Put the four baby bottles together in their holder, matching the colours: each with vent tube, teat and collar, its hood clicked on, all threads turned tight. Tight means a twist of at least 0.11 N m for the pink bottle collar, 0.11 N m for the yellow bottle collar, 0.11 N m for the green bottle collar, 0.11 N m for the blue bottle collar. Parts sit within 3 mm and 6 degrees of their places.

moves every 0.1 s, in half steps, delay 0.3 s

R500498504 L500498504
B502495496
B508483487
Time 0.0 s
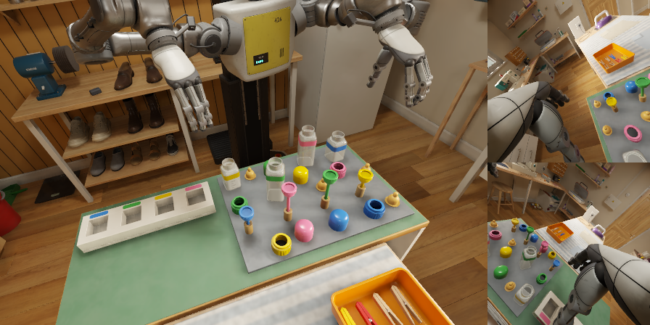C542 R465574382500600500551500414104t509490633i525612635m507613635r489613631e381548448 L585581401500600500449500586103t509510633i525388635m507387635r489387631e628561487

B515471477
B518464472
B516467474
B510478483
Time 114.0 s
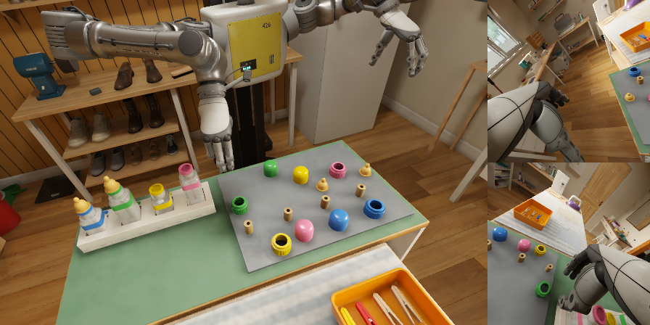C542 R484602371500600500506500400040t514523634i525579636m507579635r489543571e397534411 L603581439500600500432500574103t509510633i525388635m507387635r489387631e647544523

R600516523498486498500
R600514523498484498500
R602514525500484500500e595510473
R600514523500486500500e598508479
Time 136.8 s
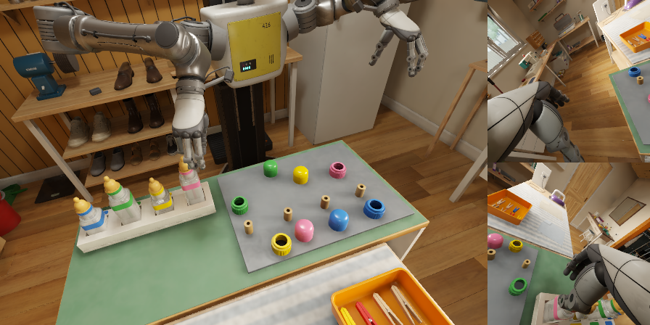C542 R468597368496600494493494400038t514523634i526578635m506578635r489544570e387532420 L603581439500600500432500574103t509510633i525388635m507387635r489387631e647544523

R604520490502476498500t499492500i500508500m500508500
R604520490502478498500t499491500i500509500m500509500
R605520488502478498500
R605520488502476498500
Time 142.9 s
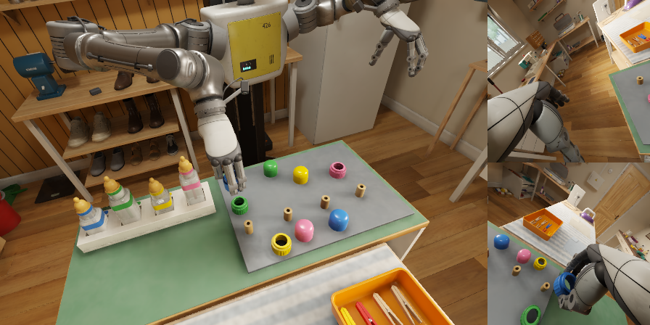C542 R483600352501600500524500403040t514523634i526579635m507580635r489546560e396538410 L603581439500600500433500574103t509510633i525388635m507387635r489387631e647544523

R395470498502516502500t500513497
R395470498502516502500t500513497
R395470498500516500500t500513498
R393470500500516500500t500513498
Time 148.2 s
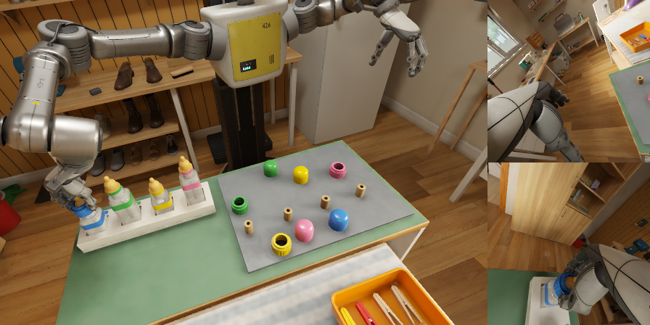C542 R389614349499600500409499542039t514524634i526579635m506580635r489546560e385543417 L603581439500600500432500574103t509510633i525388635m507387635r489387631e647544523

R501506506502606500500t500523494e557526456
R501506506502606502500t501524494e556518462
R503504504500604502500t501525494i499491498m500489497e543518472
R500502502498604502500t501525494e520528483
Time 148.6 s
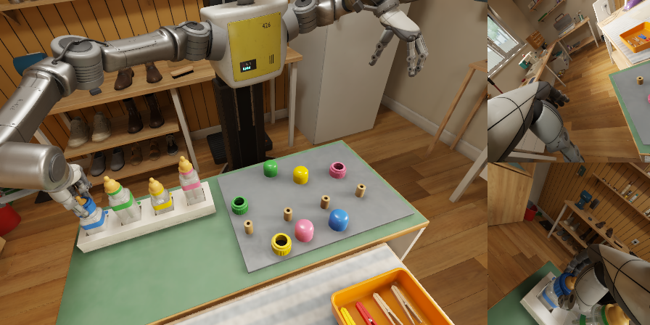C542 R389615349500600500465500594039t514522634i525578635m506579635r489546560e395549408 L603581439500600500433500574103t509510633i525388635m507387635r489387631e647544523

R500502502498604500500t501525494
R501502504498604500500t501525494
R499502506500606498500t501525494e443496540
R501502506500606498500t501525494
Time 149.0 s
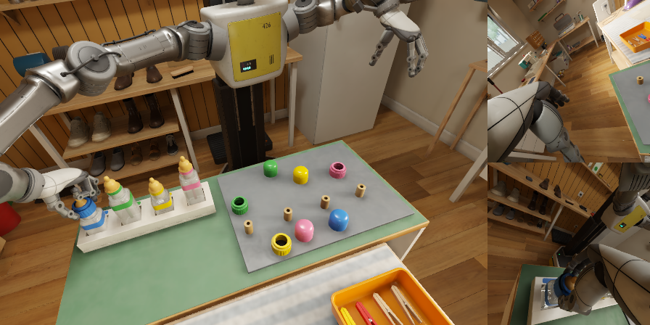C542 R389615349498600500541501591039t514522634i526577635m507579635r489546560e398553405 L603581439500600500433500574103t509510633i525388635m507387635r489387631e647544523

R501502504498606498500t501525494
R501502504498590498500t500516497i499495499m500494498
R501502504498550498500t500503500i500499500m500499500
R503500504t500499500i500501500m500500501
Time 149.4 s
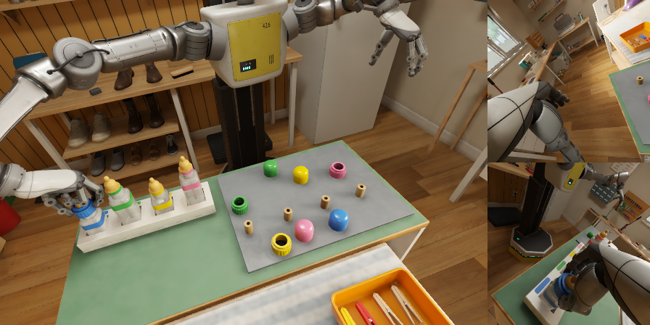C542 R389615349498600501593501536039t514522634i526577635m507578635r489546560e384548417 L603581439500600500432500574103t509510633i525388635m507387635r489387631e647544523

Rm500501500
Rt500500499i500501500
Rt500500499i500501500m500501500
R501498504500484500500t500498500i500503500m500503500
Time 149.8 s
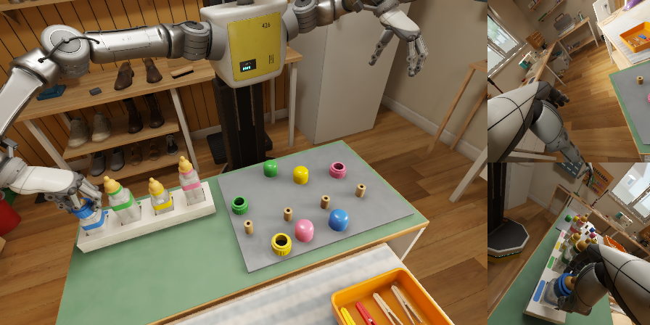C542 R389615349499600501599501515043t514520634i526579635m507580635r489546560e379545423 L603581439500600500432500574103t509510633i525388635m507387635r489387631e647544523

R501498504500444500500t499495500i500506500m500506500r500499503
R502498502500410500500t499496501i500506500m500505500r500498506
R504498499502398500500r500497507
R504498501502396502500r500499506e584532432
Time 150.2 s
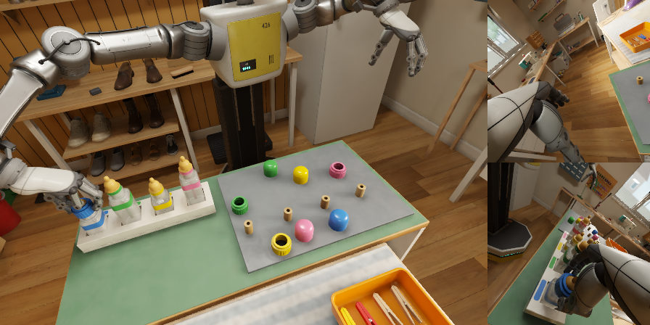C542 R389615350499600500595501533049t513518633i526582635m507583635r489546561e382548418 L603581439500600500432501574103t509510633i525388635m507387635r489387631e647544523

R503496504502394502500r500500505
R503492506502394502500
R503494506502396502500
R503496504502396502500
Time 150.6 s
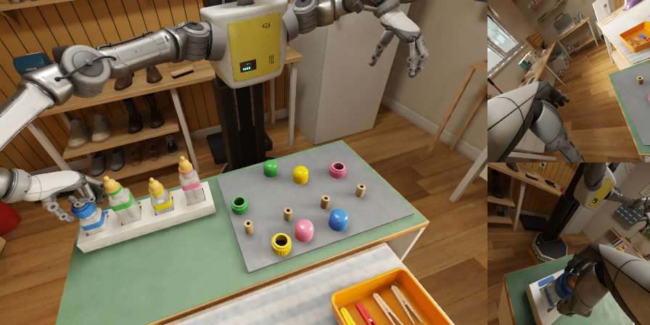C542 R389616349500600500554501584055t513515634i526586635m507586635r489544569e394554408 L603581439500600500433500574103t509510633i525388635m507387635r489387631e647544523

R501496504502394502500e501446510
R501496504500394502500
R500494502500396500500
R503494504502394500500e465462537
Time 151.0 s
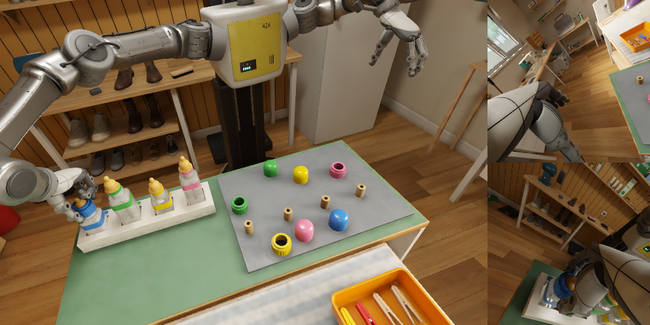C542 R389616349500600501469499595055t513515634i526586635m507586635r489544571e400542406 L603581439500600500432500574103t509510633i525388635m507387635r489387631e647544523

R503496504500394500500
R500496502500396500500
R502496502500398500500
R502496502500396500500
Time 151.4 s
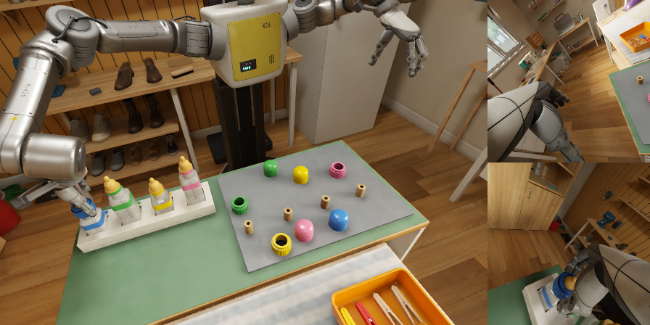C542 R389616349500600501416499554055t513515634i526586635m507586635r489544571e395534412 L603581439500600500433500574103t509510633i525388635m507387635r489387631e647544523

R503496504500396500500
R501498504500398498500
R501498504500398498500
R501498504500396498500t500503500i500498500m500498500
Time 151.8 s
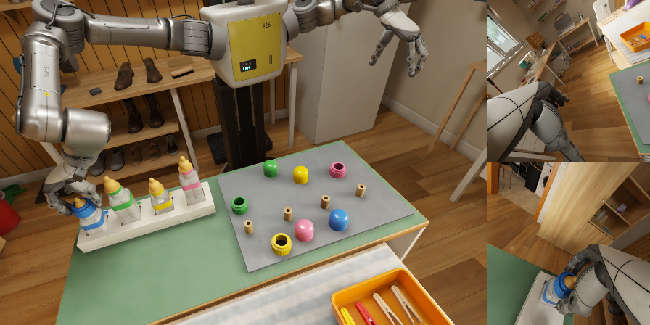C542 R389615349499600501402499478055t513515634i526586635m507586635r489544571e382531425 L603581439500600500432500574103t509510633i525388635m507387635r489387631e647544523

R501498504500396498500t500506499
R498496502499414496500t500501500i500499500m500499500
R496496503497454496500t500499500i500499500m500499500
R498496500t500499500
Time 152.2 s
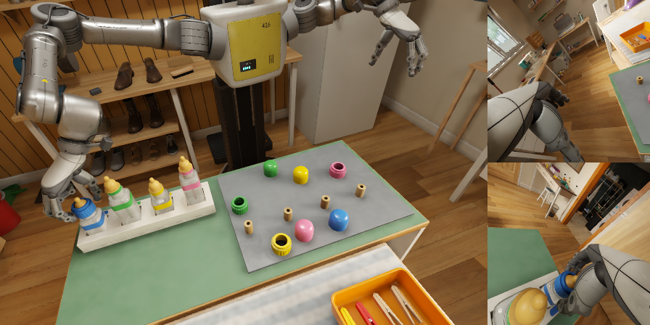C542 R390616349498600502446501416052t513517634i526585635m507585635r489544571e368534442 L603581439500600500432500574103t509510633i525388635m507387635r489387631e647544523

hold
Rt500503500i500498500m500498500
Rt501505500i500495500m500495500
hold
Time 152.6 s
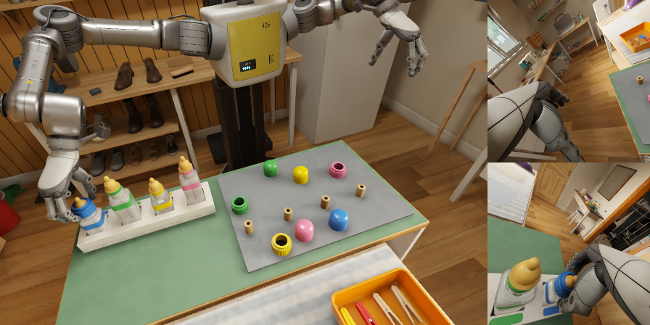C542 R389615349499600501474500403050t513518634i526584635m507584635r489544571e364537450 L603581439500600500432500574103t509510633i525388635m507387635r489387631e647544523

Rt501504500i500495500m500495500
Rt500502500i500499500m500499500
Rt501512498i499495499m500495498r500500498
Rt502521495i499491498m500491497r500500497
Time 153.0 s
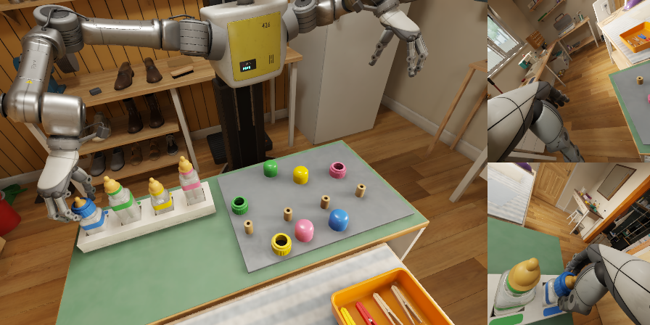C542 R389615349499600501473500404043t514521634i526580635m507580635r489544571e364537450 L603581439500600500433500574103t509510633i525388635m507387635r489387631e647544523

Rt502524494i499489498m499489497r500500497
Rt502524494i499488498m499488497r500500497
Rt502524494i498487497r500500497
Rt502524494r500501497
Rt502524494r500501497
Rt502524494r500501497
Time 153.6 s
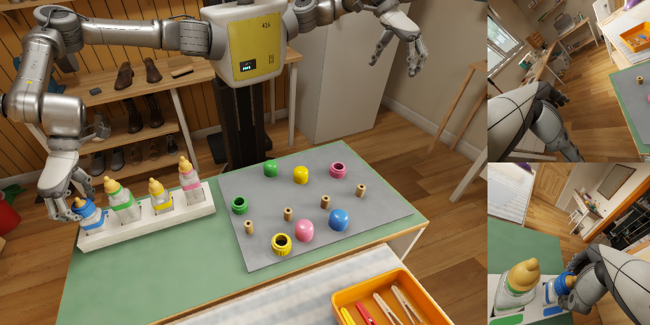C542 R389615349499600501473500404040t514523634i526579635m506579635r489544567e364537450 L603581439500600500433500574103t509510633i525388635m507387635r489387631e647544523

R501498504500516500500t502524494i499488498r500501497
R501498504500556500500t501524494r500501497
R503498504500590502500t501524494r500501498
R502498502500602502500t501524494
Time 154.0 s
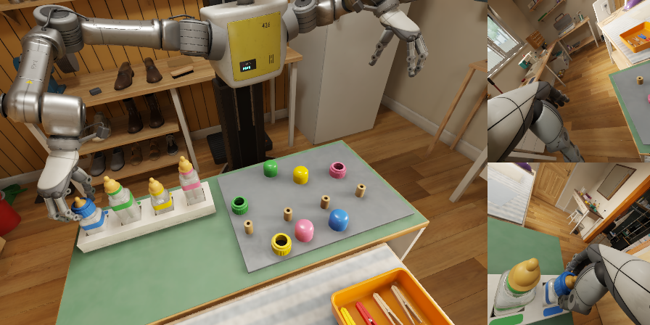C542 R389615349499600500472500404040t514523634i525579635m506579635r489545563e364536449 L603581439500600500432500574103t509510633i525388635m507387635r489387631e647544523

R502498502500606502500t501524494e563480411
R500498502500606502500t501524494
R500498502501606504500t501524494
R501498504500604502500t501524494e577498413
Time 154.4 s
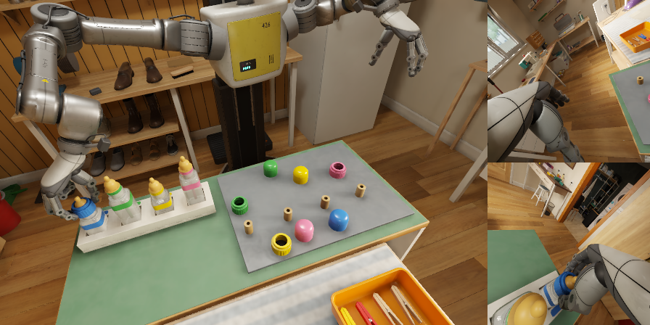C542 R389615349500600500420500440040t514523634i526579635m506579635r489546560e373533435 L603581439500600500432500574103t509510633i525388635m507387635r489387631e647544523

R501498504500606502500t501524494
R501498504500606502500t501524494
R501500504502604502500t501524494
R500500502500602500500t501524494m500488496
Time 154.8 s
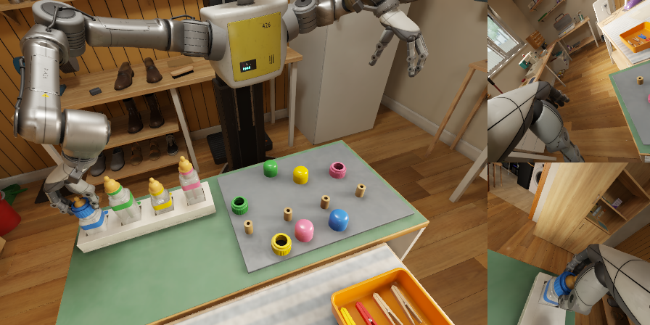C542 R389615349500600500400500504040t514523634i526579635m506579635r489546560e384532423 L603581439500600500433500574103t509510633i525388635m507387635r489387631e647544523

R501500504500602500500t501524494
R501500504500604500500t501524494
R499500504500604502500t501524494
R499500504500604500500t501524494e521560477
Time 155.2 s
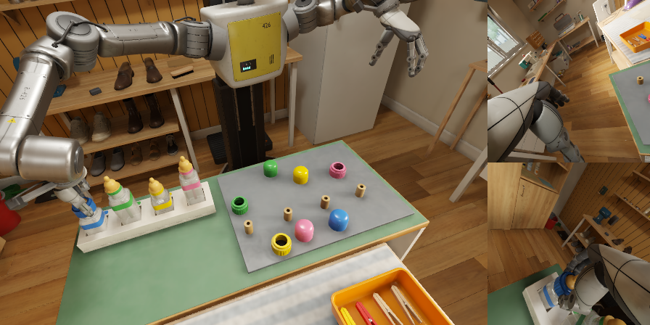C542 R389616349499600500440500580040t514523634i526578635m507579635r489546560e397541409 L603581439500600500432500574103t509510633i525388635m507387635r489387631e647544523

R499500506500604500500t501524494e512544486
R501498506498602500500t501524494
R501498506498602500500t501524494m500489497
R499498506498604498500t501524494
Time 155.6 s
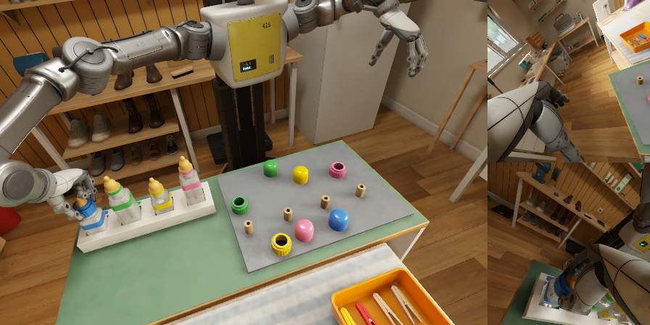C542 R389616349499600500514500599040t514523634i526578635m507579635r489546560e400552404 L603581439500600500433500574103t509510633i525388635m507387635r489387631e647544523

R499498506498604498500t500524494
R499498506498604498500t500524494
R501498504498590498500t500515497i499493498m500493498
R503498504498550498500t500503500i500499500m500499500
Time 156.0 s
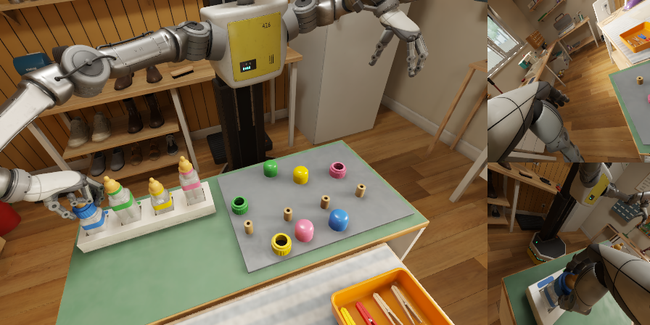C542 R389616349498600501573501568040t514523634i526578636m507579635r489546560e392553409 L603581439500600500433500574103t509510633i525388635m507387635r489387631e647544523

R503498504t500499500i500501500m500501500
hold
Ri500501500m500501500
Rt500500499i500501500m500501500
